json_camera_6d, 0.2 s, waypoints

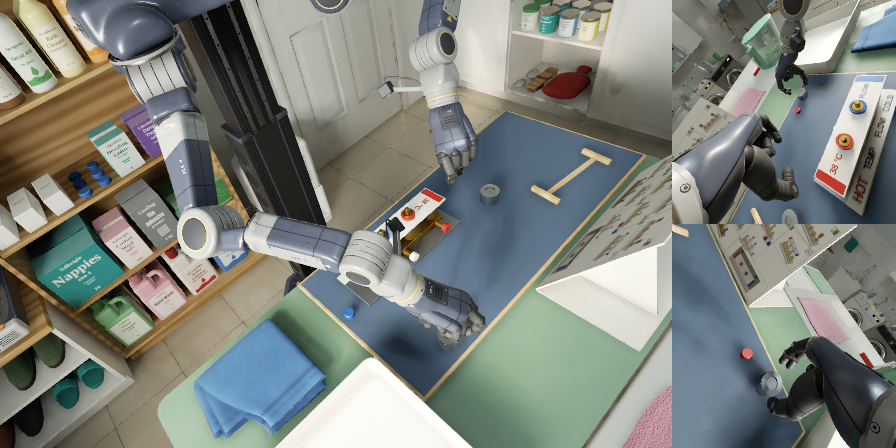R 201 180 757, 22 66 72, 95 2 -31, 53, tips 15 13 124, 24 81 125, 6 81 126, -10 40 66, -21 39 60. L 223 -101 853, 22 67 71, -10 -71 70, 25, tips 16 -19 107, 16 -74 108, 6 -44 74, -10 -40 66, -21 -39 59. Base. Camera 780, -22 -66 -71
{"right": {"position": [0.201, 0.180, 0.757], "rotation": [0.216, -0.748, 0.628, 0.952, 0.018, -0.306], "gripper": 0.053, "thumb": [0.015, 0.013, 0.124], "index": [0.024, 0.081, 0.125], "middle": [0.006, 0.081, 0.126], "ring": [-0.010, 0.040, 0.066], "little": [-0.021, 0.039, 0.060]}, "left": {"position": [0.223, -0.101, 0.853], "rotation": [-0.970, 0.226, 0.089, -0.102, -0.711, 0.696], "gripper": 0.025, "thumb": [0.016, -0.019, 0.107], "index": [0.016, -0.074, 0.108], "middle": [0.006, -0.044, 0.074], "ring": [-0.010, -0.040, 0.066], "little": [-0.021, -0.039, 0.059]}, "base": [0.000, 0.000, 0.000]}

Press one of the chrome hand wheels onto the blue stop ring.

{"right": {"position": [0.202, 0.180, 0.757], "rotation": [0.216, -0.748, 0.628, 0.952, 0.018, -0.306], "gripper": 0.054, "thumb": [0.016, 0.013, 0.125], "index": [0.024, 0.081, 0.125], "middle": [0.006, 0.081, 0.126], "ring": [-0.010, 0.041, 0.066], "little": [-0.021, 0.039, 0.060]}, "left": {"position": [0.223, -0.102, 0.853], "rotation": [-0.970, 0.227, 0.088, -0.103, -0.711, 0.696], "gripper": 0.025, "thumb": [0.015, -0.019, 0.107], "index": [0.016, -0.074, 0.108], "middle": [0.006, -0.044, 0.074], "ring": [-0.010, -0.040, 0.065], "little": [-0.021, -0.039, 0.060]}, "base": [0.000, 0.000, 0.000]}
